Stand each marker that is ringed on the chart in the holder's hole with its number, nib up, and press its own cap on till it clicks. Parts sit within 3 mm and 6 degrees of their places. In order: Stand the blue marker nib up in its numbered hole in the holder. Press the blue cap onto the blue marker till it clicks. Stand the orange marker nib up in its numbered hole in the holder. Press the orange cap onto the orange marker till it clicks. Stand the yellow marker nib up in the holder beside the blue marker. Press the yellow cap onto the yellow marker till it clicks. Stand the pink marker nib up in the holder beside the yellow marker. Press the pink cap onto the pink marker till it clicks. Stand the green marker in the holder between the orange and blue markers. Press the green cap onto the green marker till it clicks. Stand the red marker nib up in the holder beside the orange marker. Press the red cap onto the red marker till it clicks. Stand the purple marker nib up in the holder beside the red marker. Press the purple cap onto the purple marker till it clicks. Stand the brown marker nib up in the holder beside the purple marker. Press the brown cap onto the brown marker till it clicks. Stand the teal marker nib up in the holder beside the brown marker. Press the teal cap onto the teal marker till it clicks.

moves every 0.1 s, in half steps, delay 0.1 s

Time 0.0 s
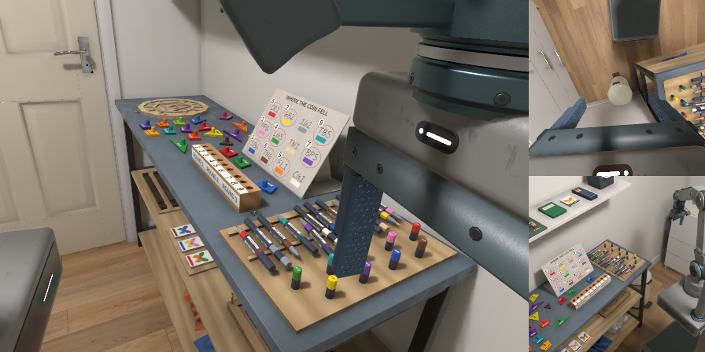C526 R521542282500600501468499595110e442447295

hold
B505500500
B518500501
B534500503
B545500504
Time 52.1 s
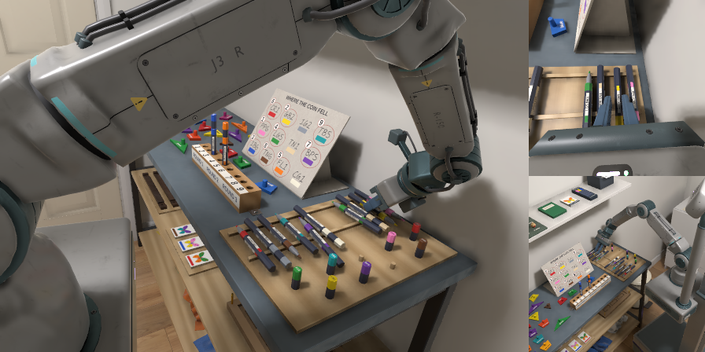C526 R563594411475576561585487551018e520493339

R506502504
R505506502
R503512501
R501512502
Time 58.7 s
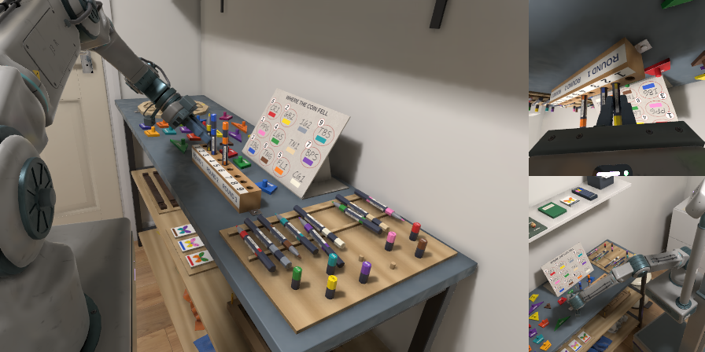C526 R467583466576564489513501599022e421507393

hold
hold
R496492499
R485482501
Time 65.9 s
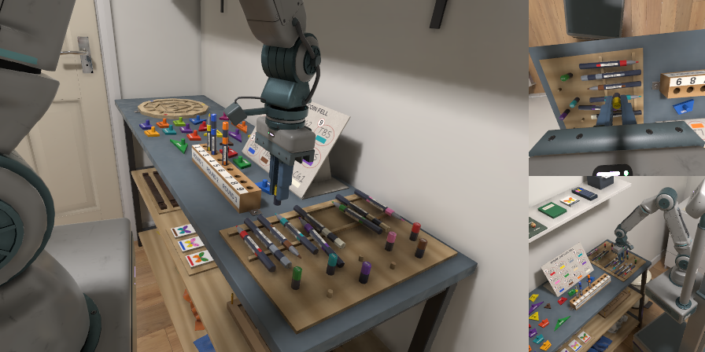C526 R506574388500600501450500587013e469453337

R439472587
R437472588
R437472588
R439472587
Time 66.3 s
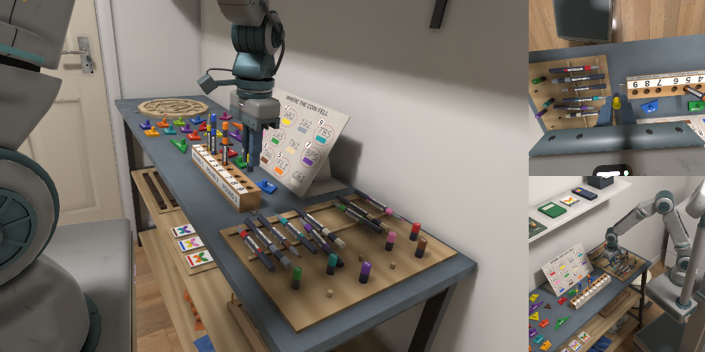C526 R493568407500600500450500587013e464454344

R440470589
R440470589
R443470590
R445472591
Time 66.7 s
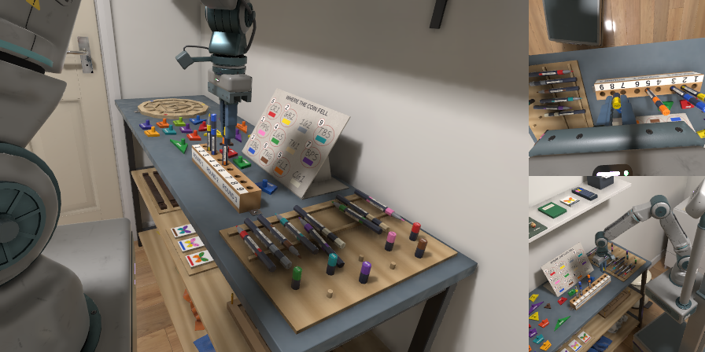C526 R480561426500600500450500587013e461458353

R448472593
R451472596
R460476599
R470484602
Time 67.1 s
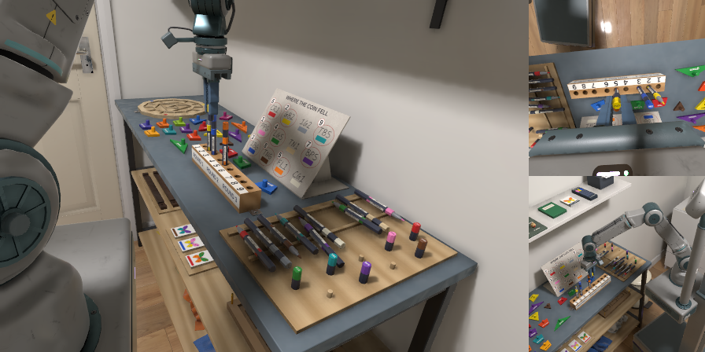C526 R469555446500600500450500587013e458467366

R483500591
R496512573
R504514547
R505512528
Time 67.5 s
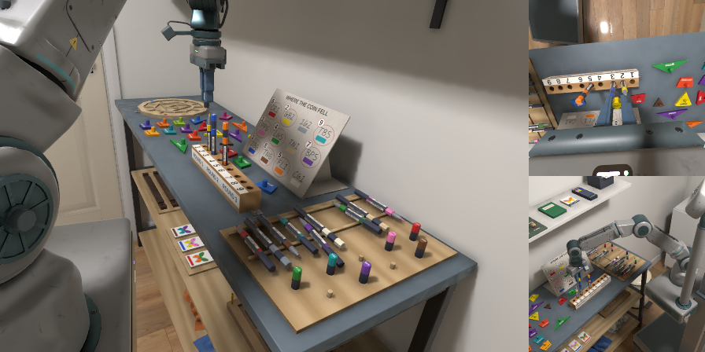C526 R466555464499600500450500587013e458480379

R503508514
hold
hold
hold
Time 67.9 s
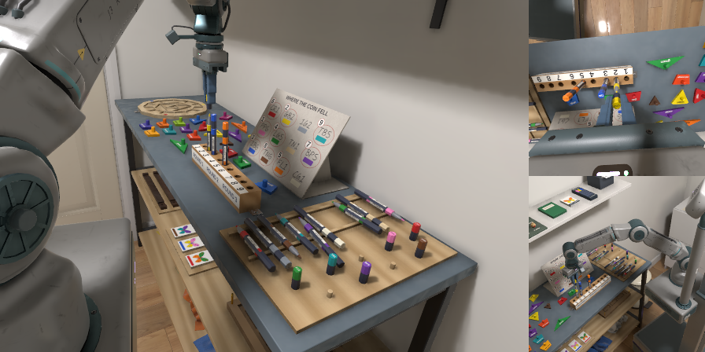C526 R466557467499600501450499587013e458482380

R502500499
hold
R502500499
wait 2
R500508500
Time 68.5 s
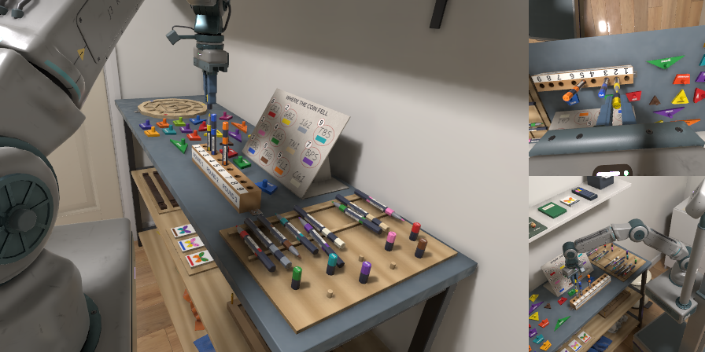C526 R466557467499600501450499587013e458482380

R500518500501498502500
R500526500
R502526499
R500526500
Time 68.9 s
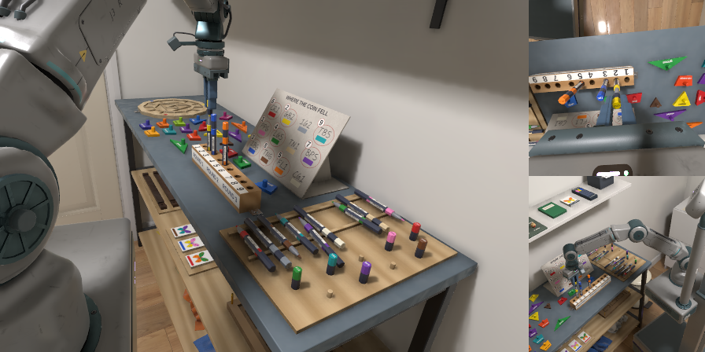C526 R466562467499600501449499586013e459483381

R500526500
R499526498
R500524500
R500518500
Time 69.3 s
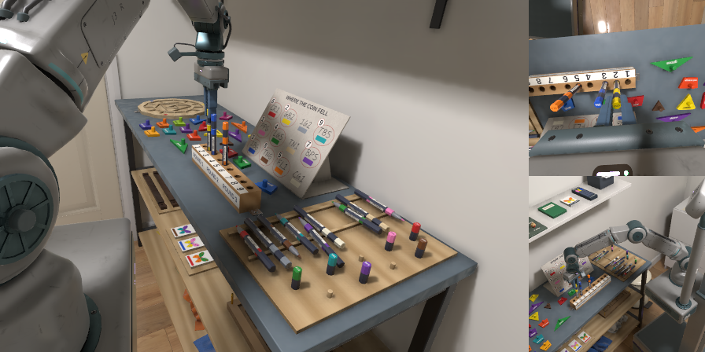C526 R466567467499600501449499586013e459484382

R500514500
R500514500
R500512500
R500498500
R500486500
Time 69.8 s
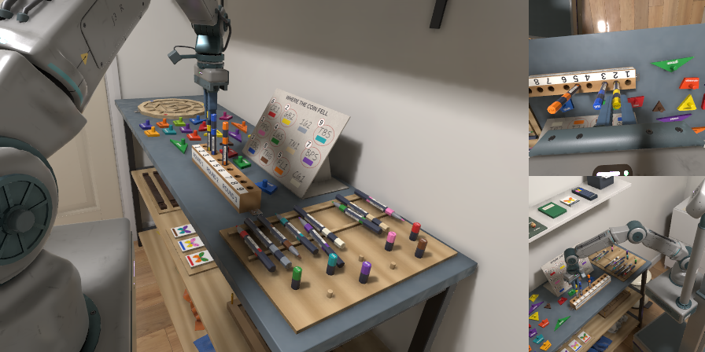C526 R466567467499600501449499586013e459484382

R500484500
hold
hold
R500498500
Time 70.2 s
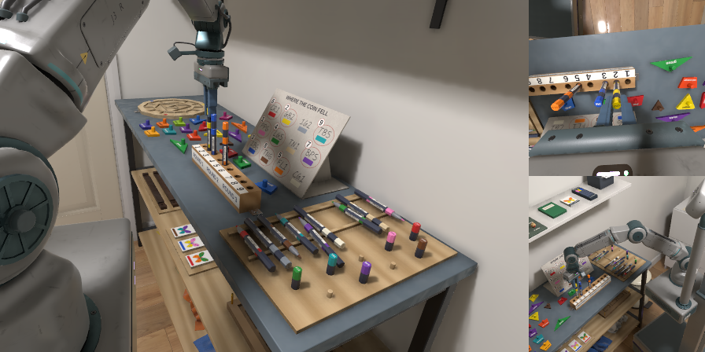C526 R466565467499600501449499586013e459484382

hold
hold
hold
R498498501
hold
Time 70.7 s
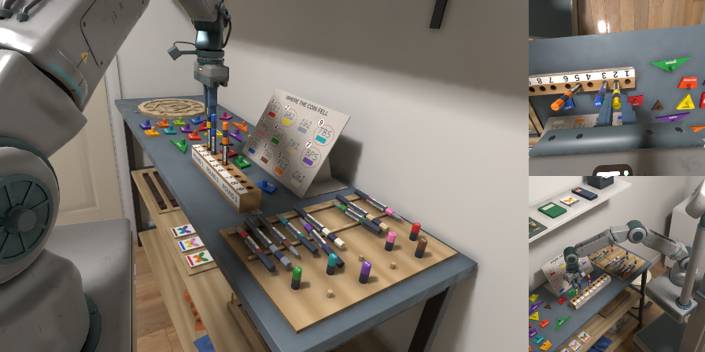C526 R466565467499600501449499586013e459484382

hold
hold
R499508498
R499514498
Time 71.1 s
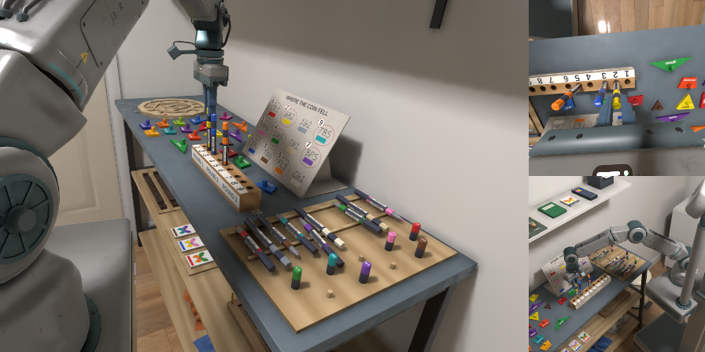C526 R466566467499600501449499586013e458484382

R500512500
R498506501500500500510
R498502501500500500508
hold
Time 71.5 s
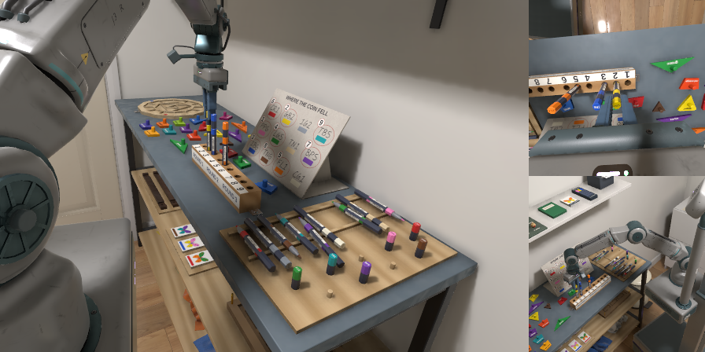C526 R466567467499600501449499586021e458484382

hold
R504498499
R502488499
R501474497
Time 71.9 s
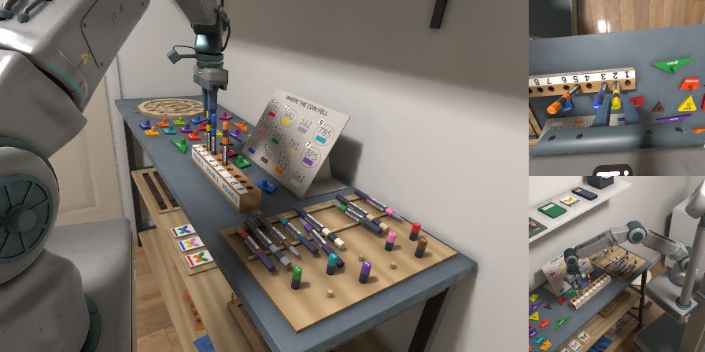C526 R466567467499600501449499586021e458484382

R499460498
R500452500
R500468500
hold
